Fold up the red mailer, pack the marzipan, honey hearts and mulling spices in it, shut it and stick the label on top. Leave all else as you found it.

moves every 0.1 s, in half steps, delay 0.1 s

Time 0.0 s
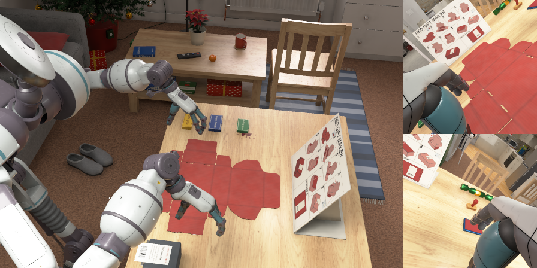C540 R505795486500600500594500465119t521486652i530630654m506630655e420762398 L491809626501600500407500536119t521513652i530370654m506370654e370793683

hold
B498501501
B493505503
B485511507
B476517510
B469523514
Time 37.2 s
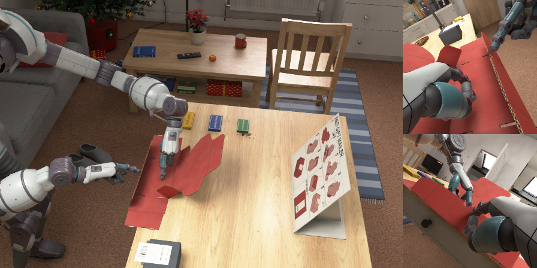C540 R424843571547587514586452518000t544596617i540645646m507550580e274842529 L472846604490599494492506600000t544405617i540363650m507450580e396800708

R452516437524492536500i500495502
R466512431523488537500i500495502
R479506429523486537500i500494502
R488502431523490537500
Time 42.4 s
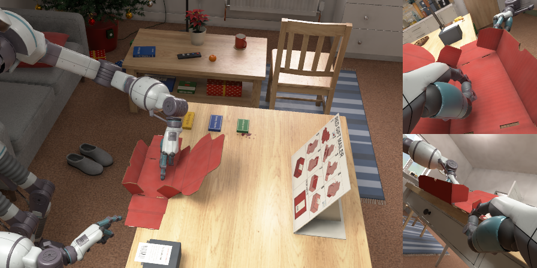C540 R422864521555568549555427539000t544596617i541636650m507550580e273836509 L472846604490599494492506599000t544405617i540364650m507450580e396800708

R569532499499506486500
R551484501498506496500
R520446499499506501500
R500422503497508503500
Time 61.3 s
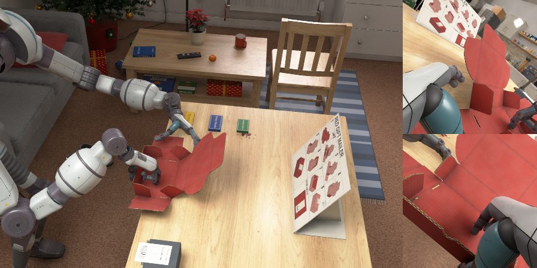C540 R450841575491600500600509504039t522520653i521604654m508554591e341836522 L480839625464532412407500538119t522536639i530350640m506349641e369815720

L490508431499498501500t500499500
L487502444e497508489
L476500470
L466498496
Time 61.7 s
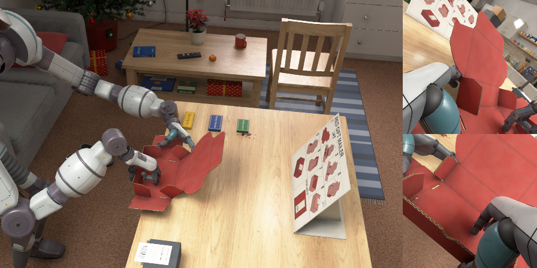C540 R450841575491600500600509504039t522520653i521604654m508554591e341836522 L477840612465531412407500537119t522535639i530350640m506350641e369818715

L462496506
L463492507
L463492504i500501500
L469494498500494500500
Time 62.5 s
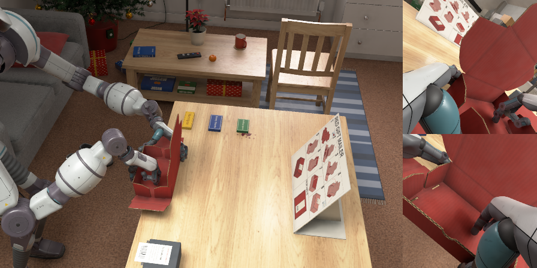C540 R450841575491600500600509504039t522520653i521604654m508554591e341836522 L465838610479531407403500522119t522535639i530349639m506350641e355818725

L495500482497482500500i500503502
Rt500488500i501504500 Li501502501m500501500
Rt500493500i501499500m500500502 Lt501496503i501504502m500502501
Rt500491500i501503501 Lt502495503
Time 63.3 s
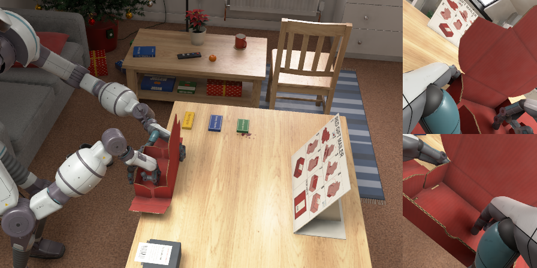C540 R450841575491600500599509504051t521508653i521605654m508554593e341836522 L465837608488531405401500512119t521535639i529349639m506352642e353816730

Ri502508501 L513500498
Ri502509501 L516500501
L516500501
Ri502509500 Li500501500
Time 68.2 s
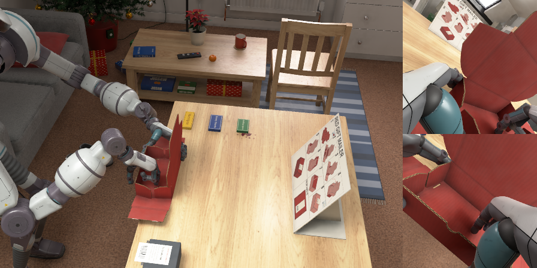C540 R449841575491600500600509503053t521507653i521608655m508554593e341836522 L468837609490531405401501511119t520524645i530356645m506360649e354816729

Lt499493502
R501526501t500501500i501510499 Lm500508502
R499496501500496511500t500505500i500501499 Lt499492503i501511505m500509502
R494454503500492511500t500508500i500496499 Lt499491503
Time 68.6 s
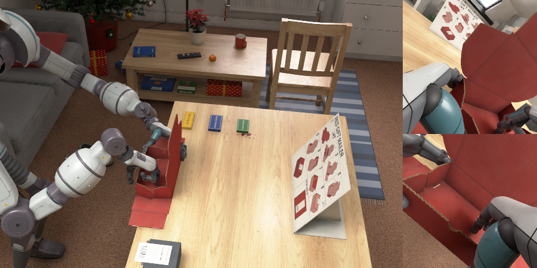C540 R449841575491600500600509503053t521508653i521608655m508554593e341836522 L468837609490531405401501510119t519521646i530357646m506361650e354816729

R496414502499484510500t500511500i500489500 Lt498490503
R499392501499476504500t500511500i500488500 Li499508503m499506501
R511410494501470496500t500510500i500488500
R528436485504468484500t500509500i501489500
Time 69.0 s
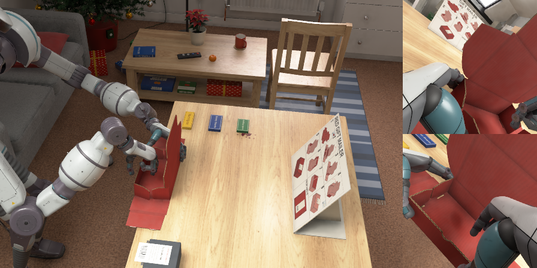C540 R448825575488599498598512516037t522520653i521599655m508554593e350833521 L467837609489531405401501511119t519522646i531359647m507362650e354816729

R537456477508466477500t500508500i501489500
R540462477509468473500t500498500i500499500
R540462477509468473500t500504499i500495499m500500498
R542462479509468473500t500499500i500499500m500500499
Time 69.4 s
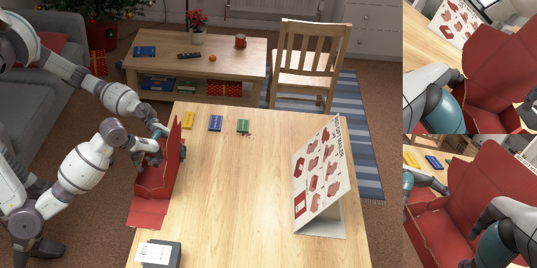C540 R457816571504600501593496537026t521525653i522590655m508554593e352829514 L467837609489531405401501512119t519522646i531359647m507362650e354816729

R550470478510472471500t500504500i500496500m500500501
R559482481510476471500t500503501m500500501
R564492481510480471500t500504500i500497500 Lt497490503i500508503m499507501
R567494483512482470500t499500500i500501500
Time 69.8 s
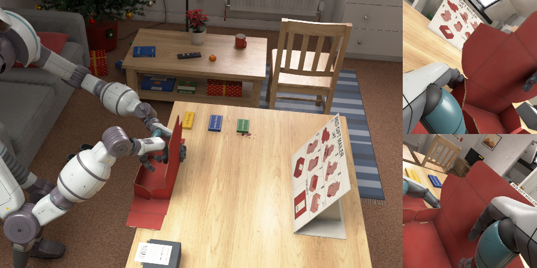C540 R468810568522597509581477553021t522529653i522586654m509554593e352827508 L467837609489531405401501512119t519522646i531359647m507362650e354816729

R570498483513482471500t500502499i500500501
R567498483513484471500t500507499i500495499m500500499
R550500487508490480500t501512497i501491498m500499496 Lt495490503
R521502492504496490500t500499501i499504501m500500501
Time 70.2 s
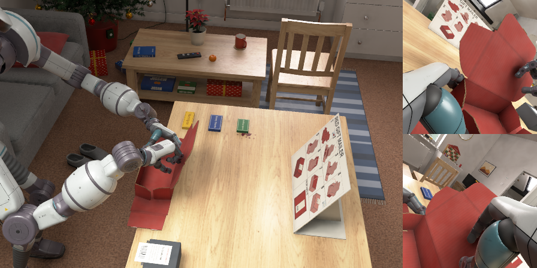C540 R482808565538590521568458560013t522533653i523580654m509554592e352825506 L468837608490531405401500511119t520522647i531359646m507362650e354816729

R472500495503492494500t500495501i499508502m500500502
R425498490503486494500i498511503
R398498487504480493500i499508501
R390498486504480493500t500499500i499505500e409510454
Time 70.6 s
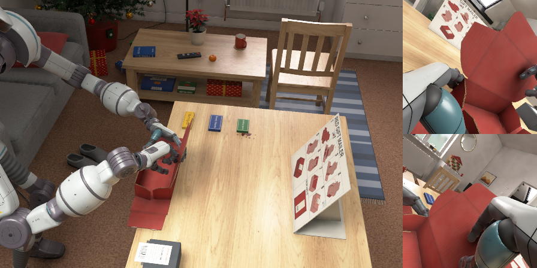C540 R474808564541588525562454564019t522531653i523587655m509554593e347826502 L468837609490531405401500511119t519522646i532359647m507362650e354816729

R390500483504478493500i500500499e408506455 Lt496489503i501507503m499508502
R392504479504478493500i500497499e405502455
R401516463505480494500e398498454
R412530445507484493500e392496460
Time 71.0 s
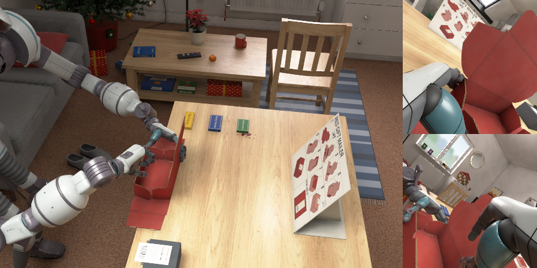C540 R453807560542584533549448570019t522531653i522587655m509554593e328828493 L467837609489531405401500511119t518522646i532359647m507362650e354816729

R421540432508486494500i500499500e390494466
R425546428508486494500e394494476
R429548426510488493500e402496488
R435554426511488491500e408502502
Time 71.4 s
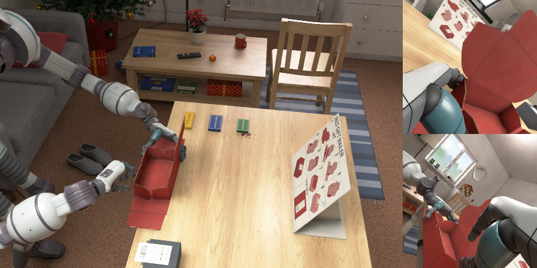C540 R438814547544580541539442571019t521531653i522586654m509554593e307827486 L467837609489531405401500511119t518522646i532359647m507362650e354816729

R453566430517488488500e430516525
R478582436522488485500e462528550
R499594442528490482500
R511596450528490482500
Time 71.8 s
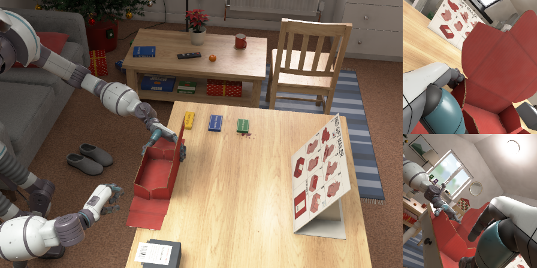C540 R430827533548569554528430565019t521531653i523586654m509554593e292830490 L467837609489531405401500512119t518522646i532359647m507362650e354816729

R511568467521492486500
R507532487510496495500
hold
hold
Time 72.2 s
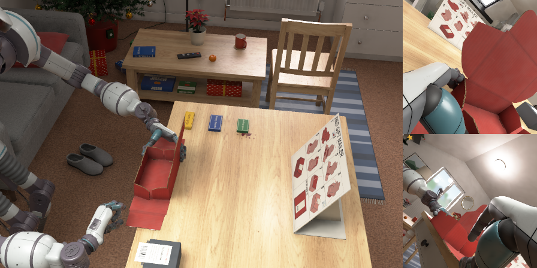C540 R432838528551557564519420557019t521531653i523586654m509554593e296835500 L467837609489531405401500512119t518522646i532359647m507362650e354816729

hold
R500502500 Lt497489503i500506503m498508502
hold
R499502499
R497502497
hold
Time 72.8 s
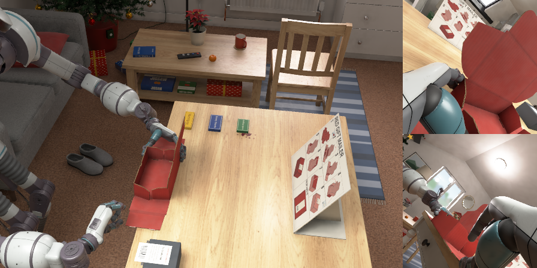C540 R432838528551558564520420557019t521531653i523586654m509554593e295835500 L467837609489531405401500511119t518522646i532358647m507362651e354816729

R500500500
Lt498490502i500506502
hold
R496512499500506497500
R483536498500518492500
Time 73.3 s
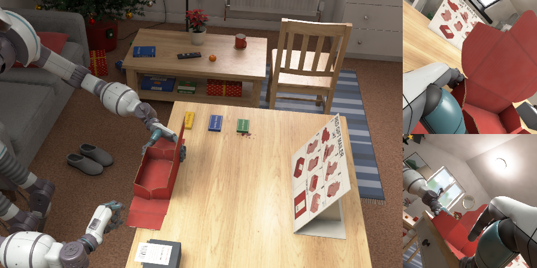C540 R432838528551558564520420557019t521531653i523586654m509554593e295835499 L467837609489531405401500512119t519521646i532358646m507362651e354816729

R470562497499528486500
R466572498499534480500
R479574499501530479500
R506576500508520477500 Lt496491503i500507503m498510502
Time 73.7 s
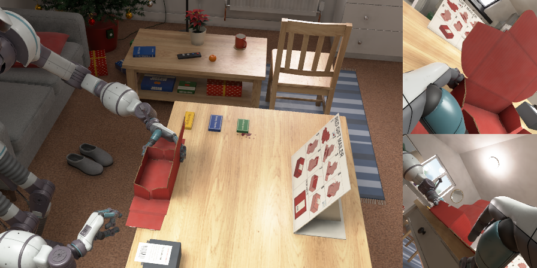C540 R427849526568552552522418553019t521531653i523586654m509554593e284839512 L467837609489531406401501512119t519521646i532358646m507361651e354816729

R537568499511510480500
R562546498508504488500
R566510496
R541468494e530496476
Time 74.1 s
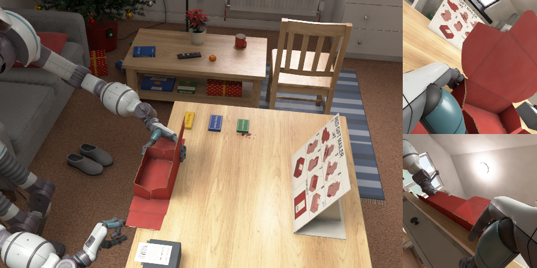C540 R435860526577540550515413547019t521531653i523586654m509554593e290844526 L467837609489531405401500512119t518523646i532359647m507362651e354816729

R513438495497498503500
R501422501499496504500m500501500
R503420508499492510500
R506422517498486514500
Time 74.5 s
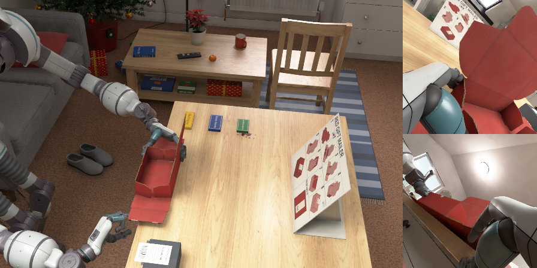C540 R438848526575542551516414548018t521531653i523584654m509554593e293843521 L468837609491530405401501510119t519523646i531358646m507362651e354816729

R509426525496480519500
R512432531497476521500
R515436533494474524500i499503501
R520444537490472526500i499504501
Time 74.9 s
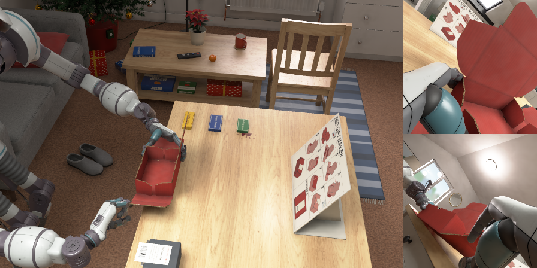C540 R439834531561553559520418553017t521531653i523582654m509555593e296839509 L468837609491530405400501509119t520524646i531355645m507360650e353816729

R525454537488472525500i499505501e570458415 Lt494488503i503510505
R531462537487472526500i499504501 Lt495489503i502509505m499511503
R537466534485474525500m500499500 Li501509504
R542470534481474523500 Lt498488503
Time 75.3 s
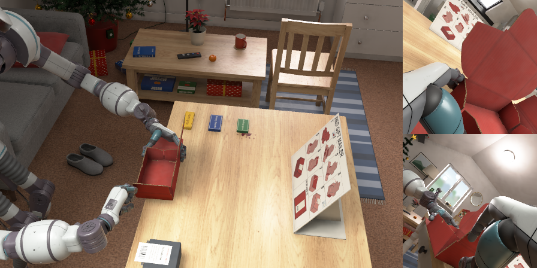C540 R443826539539567563523427564019t522531653i522586655m509555593e309831493 L468837609491531405401501510119t516523646i533359647m506363651e354816729

R545474534480474522500 Li500507503m499509502
R549478532478472521500i500501500 Li499505502
R548480534479476516500
R541484538482482511500i500501499 Lt499490503
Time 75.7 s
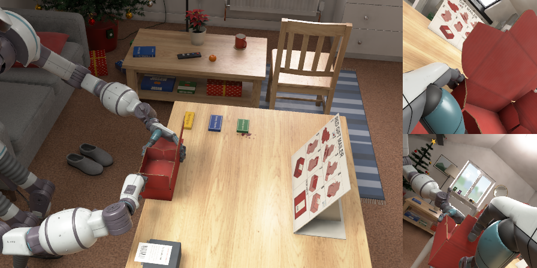C540 R451821545517580558519440578019t522531653i522586655m509554593e331821485 L467837609489531405401501511119t517522646i533359647m507362651e354816729

R530490544485488505500i500501499 Lt499491503
R523494549487490502500 Lm499509502
R522504547490492502500 Lt500491503
R514520543i499506501
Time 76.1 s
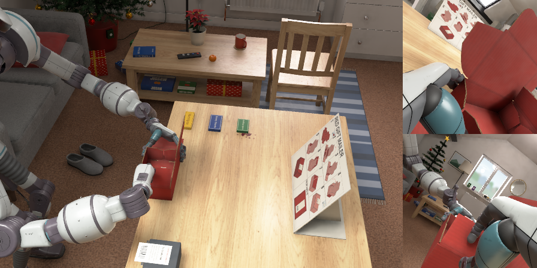C540 R457819553509586550514449585017t522531653i523582653m509554593e346816486 L467837609489531406401501511119t517522646i532359647m507362651e354816729

R508536535494500500500i499506502
R502544524487502502500
R502540513477500504500i499505501 Li498506502m499508501
R502532510469500504500 Lt500491502
